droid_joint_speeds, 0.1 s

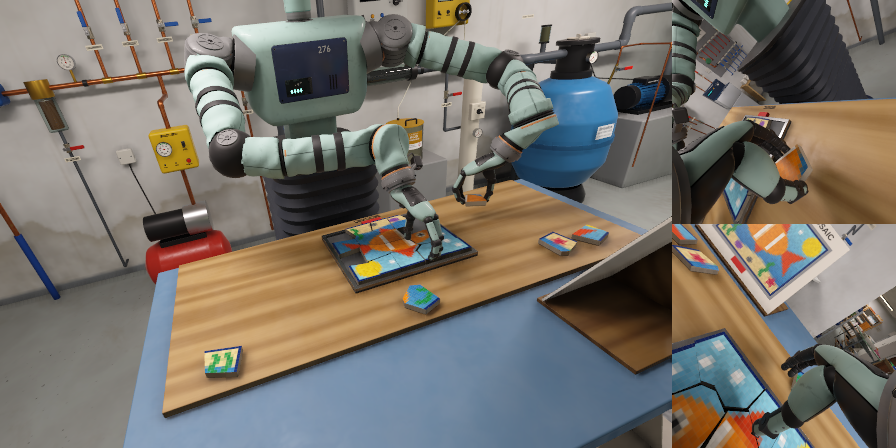R joints 64 15 -68 84 52 -94 101, 503 63 64, 1 -1 -100, 99 14 1, 69, tips 13 -2 105, 18 80 106, 3 80 105. L joints 43 65 -50 95 137 -94 -64, 393 270 66, 0 1 -100, 49 87 1, 37, tips 13 -13 104, 18 -62 106, 4 -64 105. Torso joints 281. Base. Camera 999 -242 434, -85 24 -48, 33 94 -10

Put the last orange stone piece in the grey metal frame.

[0.22, 0.39, -0.12, -0.35, 0.25, 1.20, -1.34, 0.14, 0.000, 0.000, 0.000, 0.000, 0.000, 0.000, 0.000, 0.000, 0.000, 0.04, -0.29, -0.14, 0.64, -1.18, 1.21, 1.49, 0.72, 0.000, 0.000, 0.000, 0.000, 0.000, 0.000, 0.000, 0.000, 0.000, -0.001, 0.000, 0.000, 0.00]
